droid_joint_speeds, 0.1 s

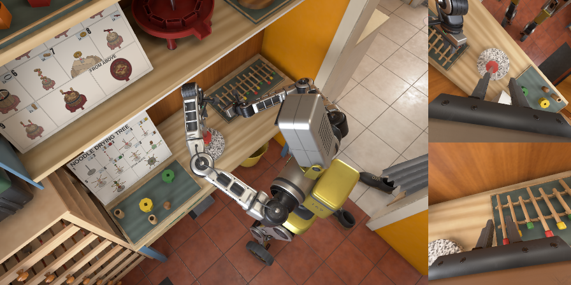R joints 60 40 -86 95 14 -65 -94, 582 -202 90, 75 -14 -64, -18 -98 0, 26. L joints 98 9 -80 54 -79 107 -109, 516 43 327, -17 -9 -98, -38 93 -2, 42. Torso joints 481. Base. Camera 41 527 1471, 29 -33 -90, -78 -62 -2

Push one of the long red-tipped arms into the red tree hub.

[0.00, 0.00, 0.00, -0.01, 0.00, 0.00, 0.00, 0.76, 0.05, -0.11, -0.07, 0.10, -0.30, -0.19, -0.96, 0.62, 0.000, 0.000, 0.000, 0.00]
